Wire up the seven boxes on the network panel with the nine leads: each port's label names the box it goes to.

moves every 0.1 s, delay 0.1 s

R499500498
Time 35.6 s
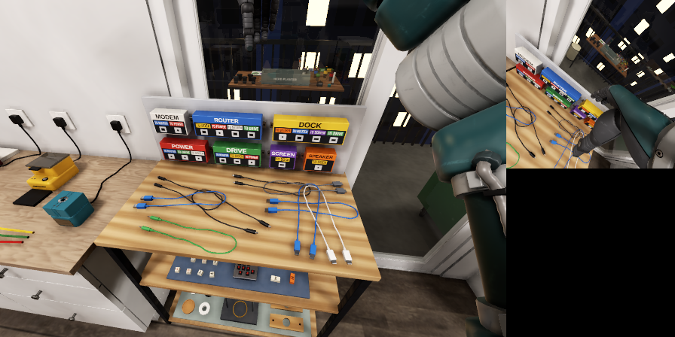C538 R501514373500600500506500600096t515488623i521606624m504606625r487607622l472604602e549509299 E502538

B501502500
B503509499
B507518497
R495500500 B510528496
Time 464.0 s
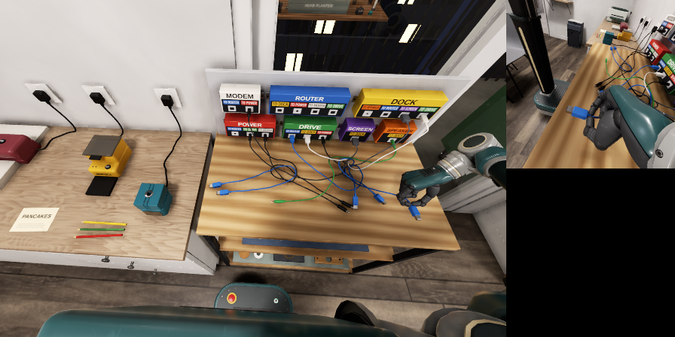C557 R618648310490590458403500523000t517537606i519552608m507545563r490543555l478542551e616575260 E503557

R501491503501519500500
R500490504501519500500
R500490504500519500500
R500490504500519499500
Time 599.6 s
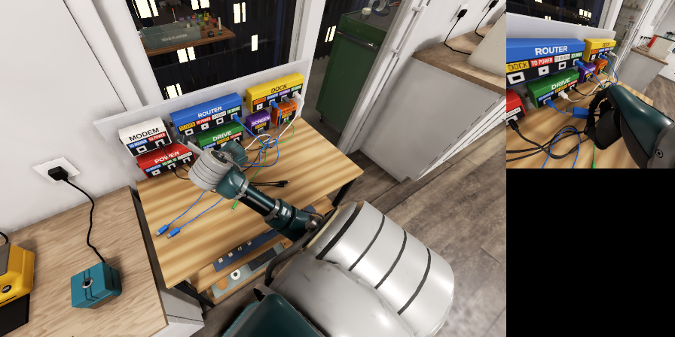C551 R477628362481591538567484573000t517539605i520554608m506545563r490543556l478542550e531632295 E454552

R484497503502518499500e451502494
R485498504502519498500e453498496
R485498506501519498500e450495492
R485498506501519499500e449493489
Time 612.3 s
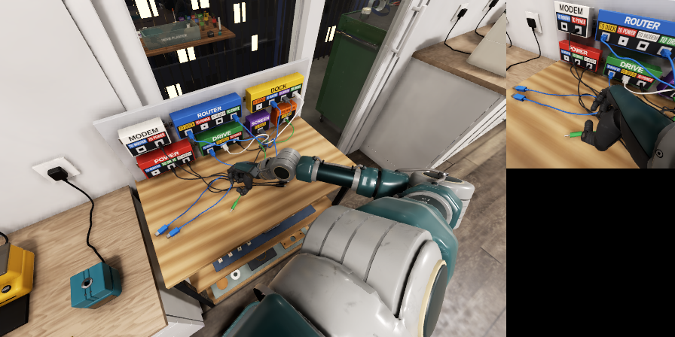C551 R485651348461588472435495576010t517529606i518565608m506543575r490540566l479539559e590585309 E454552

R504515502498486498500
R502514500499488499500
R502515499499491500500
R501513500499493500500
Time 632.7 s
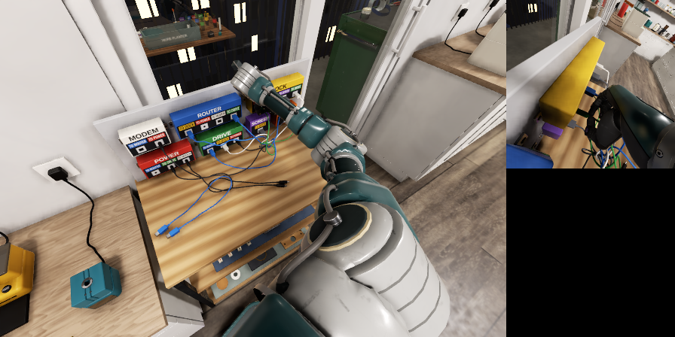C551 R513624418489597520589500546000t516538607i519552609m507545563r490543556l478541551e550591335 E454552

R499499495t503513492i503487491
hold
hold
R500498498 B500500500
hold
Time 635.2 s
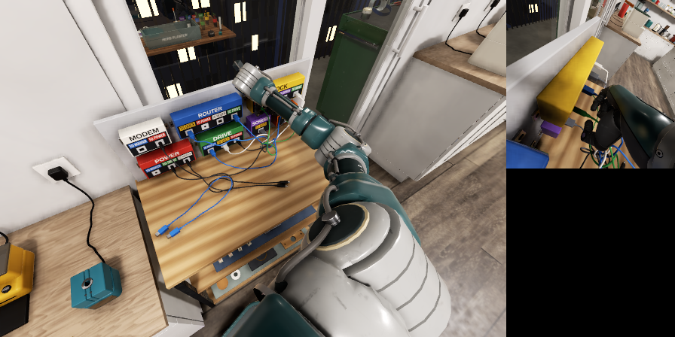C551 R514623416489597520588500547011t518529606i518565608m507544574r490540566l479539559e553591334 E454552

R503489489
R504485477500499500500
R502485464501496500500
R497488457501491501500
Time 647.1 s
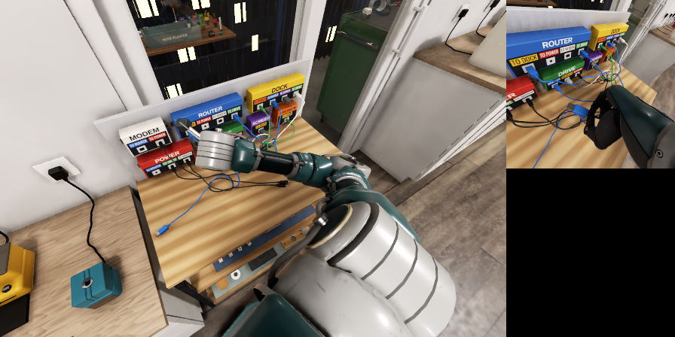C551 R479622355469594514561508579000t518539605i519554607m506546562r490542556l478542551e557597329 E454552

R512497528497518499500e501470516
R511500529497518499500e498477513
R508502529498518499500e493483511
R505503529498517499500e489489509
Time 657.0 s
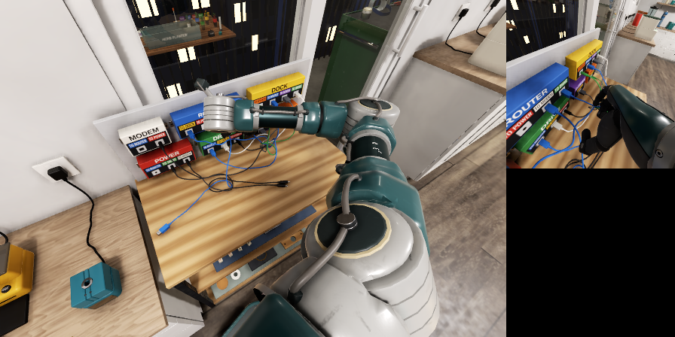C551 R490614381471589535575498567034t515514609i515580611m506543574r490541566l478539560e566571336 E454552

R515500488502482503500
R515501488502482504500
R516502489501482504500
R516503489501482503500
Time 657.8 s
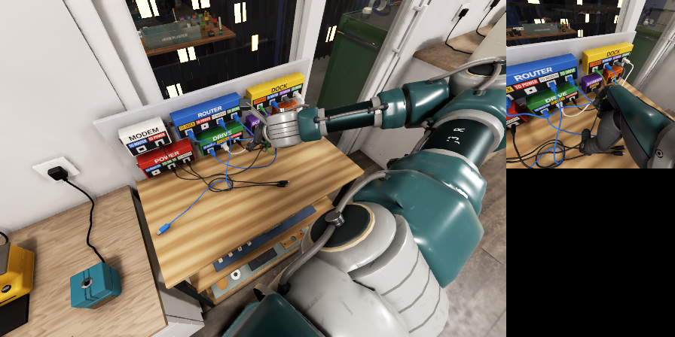C551 R502617372449585515528500596034t515514609i515580611m506543574r490541566l478539560e590542317 E454552

R514507493500482503500
R514508493499481502500
R514508493499481501500
R513509494499482501500
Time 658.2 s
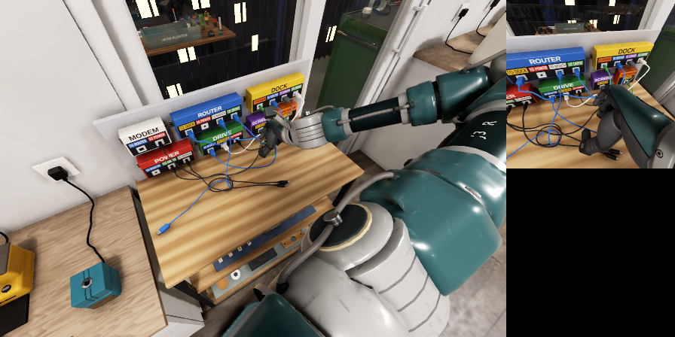C551 R508620369445583499501502600034t515514609i515580611m506543574r490541566l478539560e593533310 E454552

R512510494499482501500
R512510495500481501500
R512511495500481500500
R511512496499482499500
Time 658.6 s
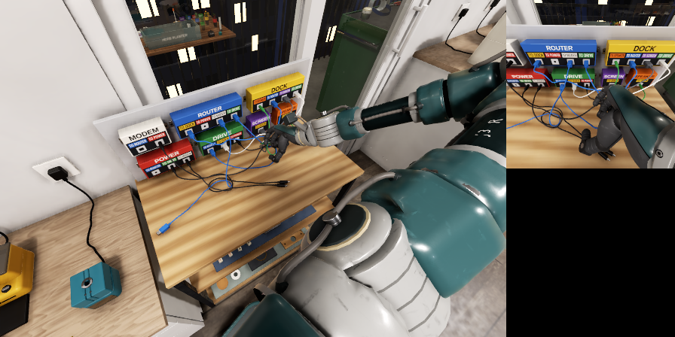C551 R514625366447583483473502596034t515514609i515580611m506543574r490541566l478539560e592532310 E454552

R510512497499482499500
R510513497500482499500
R510513498501482498500
R509514498501482498500
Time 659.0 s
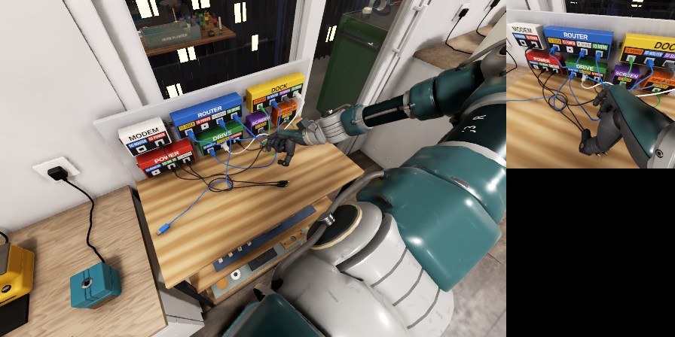C551 R519631364456584469448504585034t515514609i515580611m506543574r490541566l478539560e590533314 E454552

R508514499501482498500
R507514499501481497500
R507514499502482497500
R506515499502482497500
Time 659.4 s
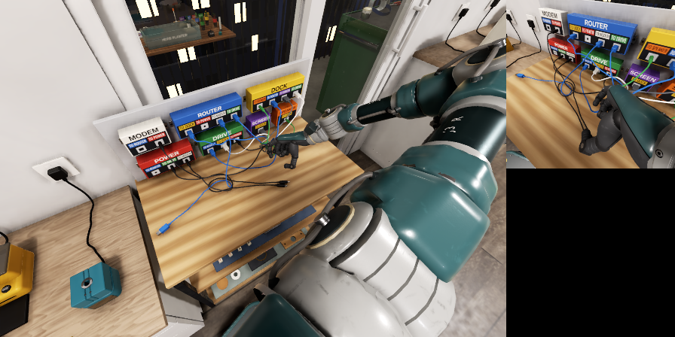C551 R522637364467586460429505570034t515514609i515580611m506543574r490541566l478539560e588537318 E454552

R505515500503482497500
R505516500503482498500
R504516500503482498500
R503516501503482497500
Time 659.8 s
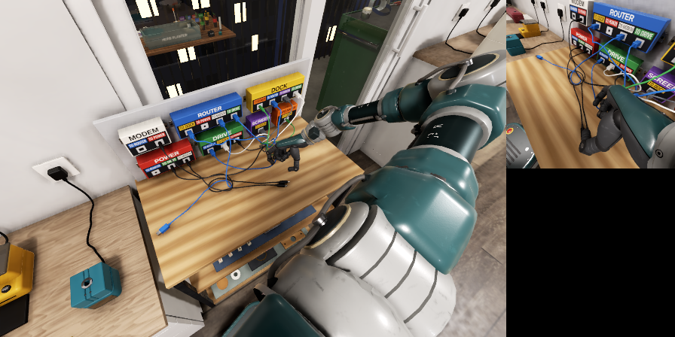C551 R526645364484589456411506545034t515514609i515580611m506543574r490541566l478539560e585548323 E454552

R502516501504483498500
R502516501504483498500
R502515500504484498500
R500512500504487499500
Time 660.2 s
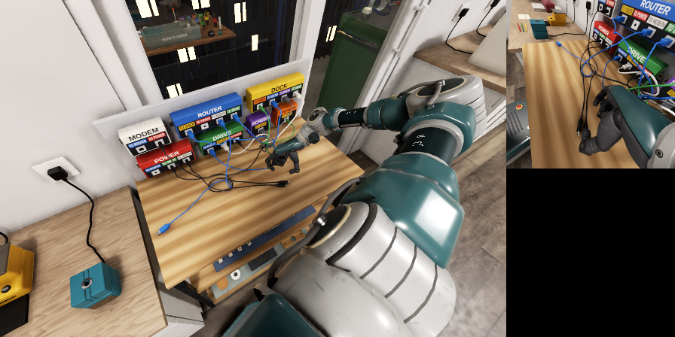C551 R527652365497591458403507524034t515514609i515580611m506543574r490541566l478539560e583556325 E454552

R500510500503490499500
R500509500502493499500
R500509499501495500500
R499507498501497500500
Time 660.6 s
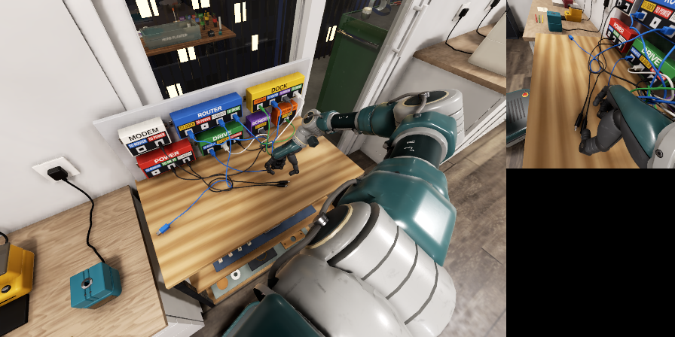C551 R528657366503592462401508510034t515514609i515580611m506543574r490541566l478539560e580564326 E454552

R500504499
R500502499
hold
hold
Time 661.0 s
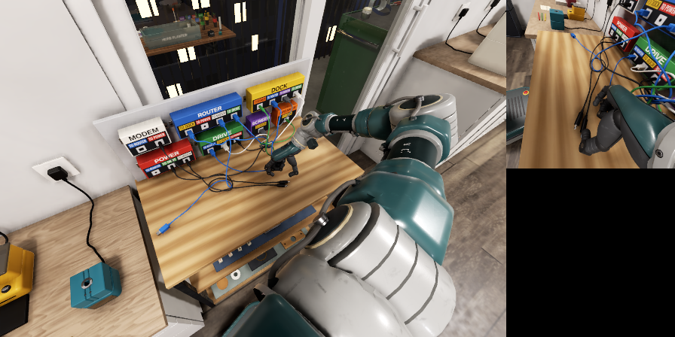C551 R528659366504592462401508509034t515514609i515580611m506543574r490541566l478539560e580565326 E454552

hold
R502502494500499499500
R504505491500499498500
R505508490500500497500
R505510492500500497500
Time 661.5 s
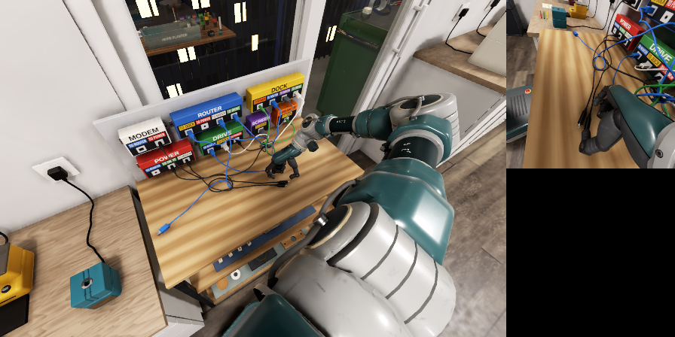C551 R529661363507592462401511508034t515514609i515580611m506543574r490541566l478539560e580564326 E454552

R503511494500500497500
R501510496
R500507497500500499500
R500504498
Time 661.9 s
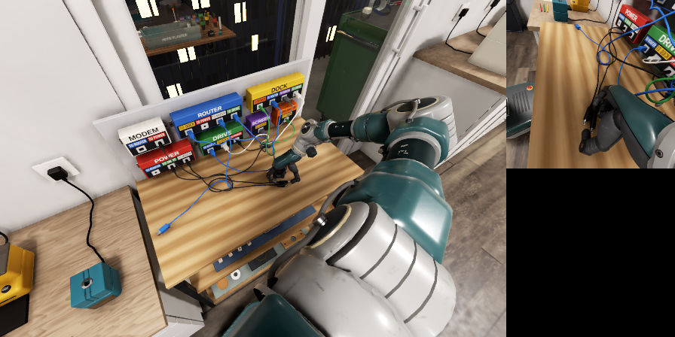C551 R530665362509592462401513508034t515514609i515580611m506543574r490541566l478539560e580567326 E454552

R500503497
R500503495
R500502492
R500501489
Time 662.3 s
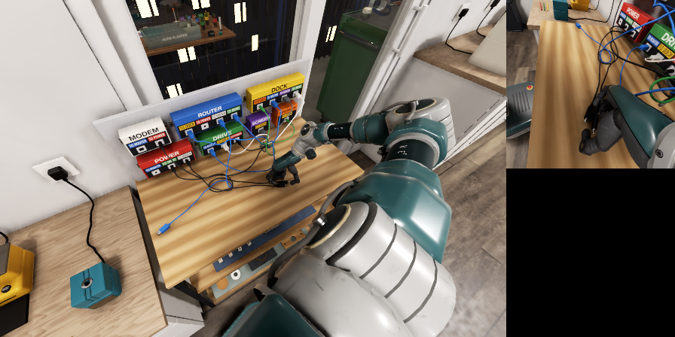C551 R530666361509592462401513508033t515514609i515580610m506543574r490541566l478539560e580567326 E454552

R499501487i500501501
R498501487
R497500487
R497500487
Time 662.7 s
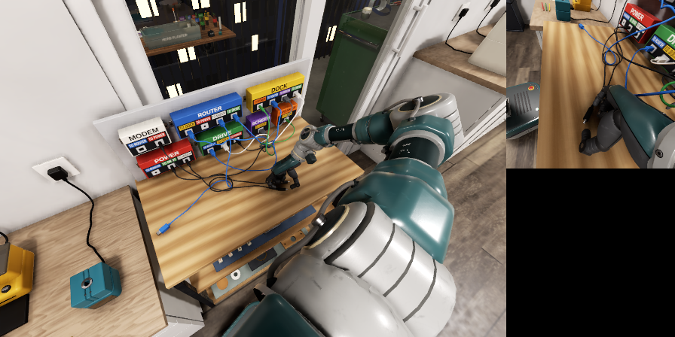C551 R529666356509592462401513508033t515514609i515580610m506543574r490541566l478539560e581564326 E454552

R496500488
R496500489
R497500491i500502501
R498500494
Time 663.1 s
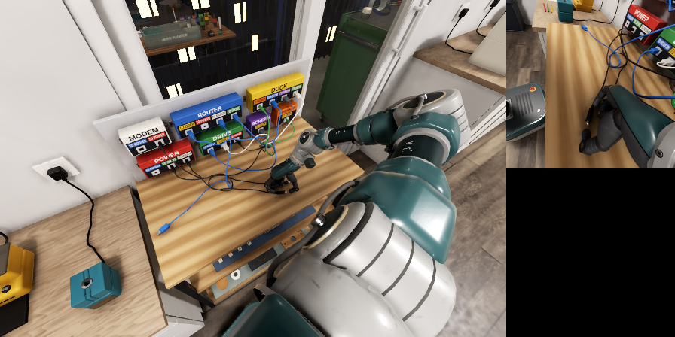C551 R528666352509592462401513508033t515514609i515580610m506543574r490541566l478539560e582562325 E454552

hold
R499500498
Ri499502501
hold
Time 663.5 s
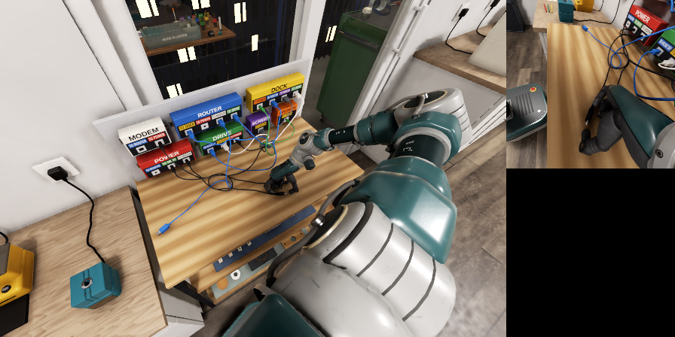C551 R527666352509592462401513508033t515514609i515580610m506543574r490541566l478539560e582562325 E454552

R499499498t500503498i500499498
R499493500500498500500t501509497i501493497
R498487501500496500500t502512498i502489498
R498487502500491500500i501490499
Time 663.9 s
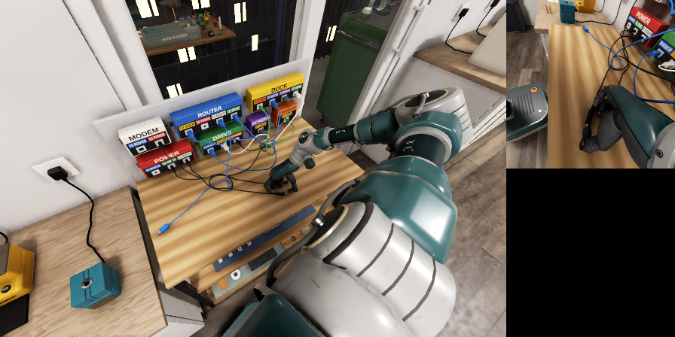C551 R527664352510592462401513505022t516521607i516573608m506543574r490541566l478539560e582561325 E454552

R497491502500486501500t501508500i501489500
R497494503499483502500i501495500
R497495503499482502500t500504500i500495500
R497496502499482501500t500499500i500498500
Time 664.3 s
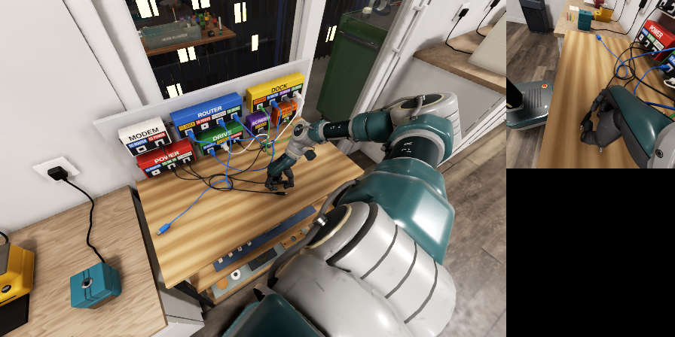C551 R526661354517592464402511482009t517530607i518564608m506543574r490541566l478539560e580566327 E454552

R496495502499482501500t500499498i501494498m500500499r500500499l501500499
R496496502499481501500t500501500i500499500m500500501r500499500l501500500
R496497502499481501500t500502499i500498499m500500501
R496497503499482501500t501506498i501496498m500500498r500500498l500500498
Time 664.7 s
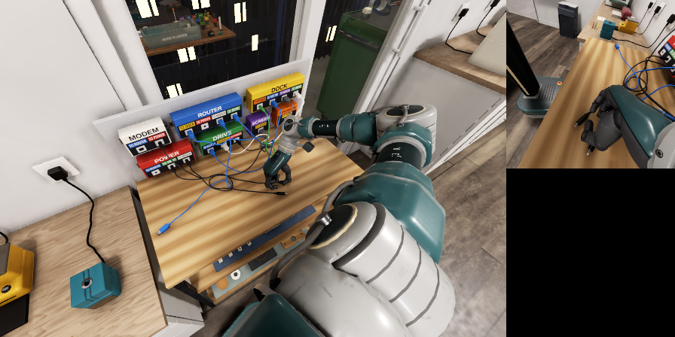C551 R525660355525592469411509455007t517530606i518561607m507543574r490540566l479539559e575573329 E454552

R497497503499482501500t501500500i500499500m499500500r500501500l500500501
R497498503499481500500t500500501i500503501m500500501r500500501l500500501
R496499503499481500500
R496499503499482501500
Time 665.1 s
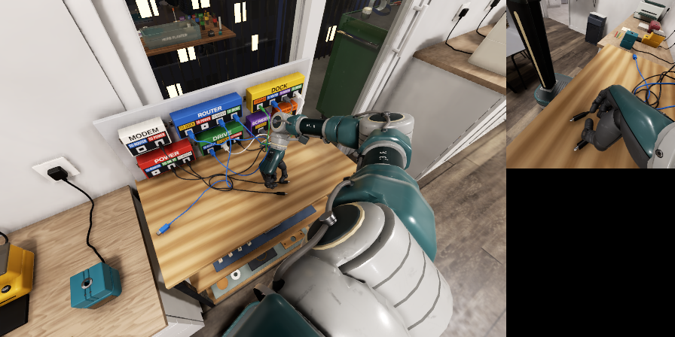C551 R524659358532591475427507432006t518532606i518561607m506543574r490540566l479539560e568579332 E454552

R497499502499482500500
R497499502499481500500
R496500503499481500500
R496500503499482500500
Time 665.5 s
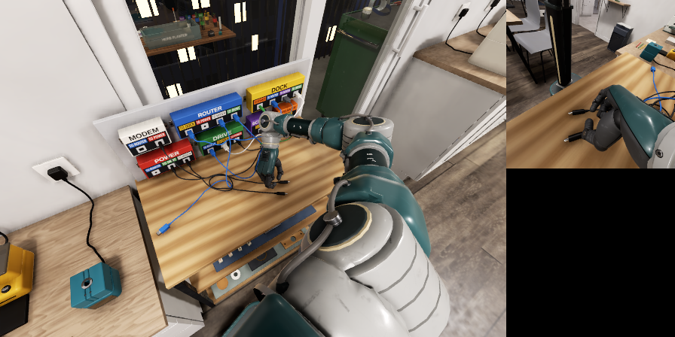C551 R523659360537591483449505414006t518532606i518562608m507543575r490540566l479539560e561583334 E454552

R497500502498482500500
R497501502498481500500
R497502502499481499500
R497502502499482499500
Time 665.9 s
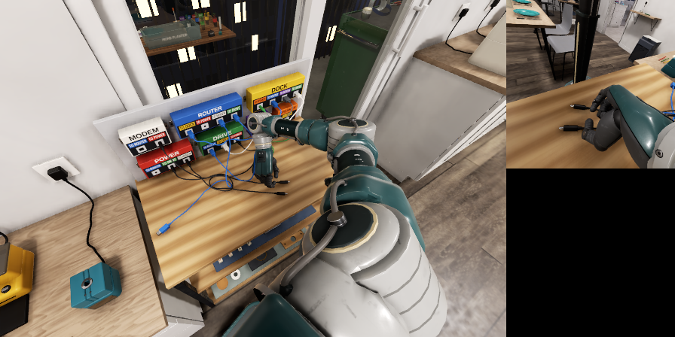C551 R522659362540591490471502404006t518532606i518562608m507543575r490540566l479539560e556585335 E454552

R497502502499483500500
R498502501499485500500
R498502500500488499500
R499502499500491499500
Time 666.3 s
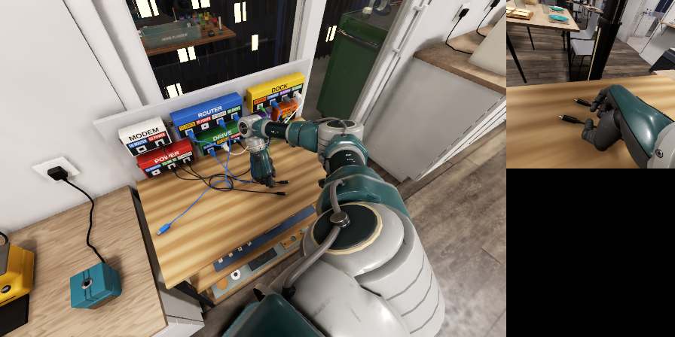C551 R521661363542591499496500400006t518532606i518562608m507543575r490540566l479539560e550587337 E454552

R499502499500493499500
R499502499500495499500
R499503499500497500500
hold
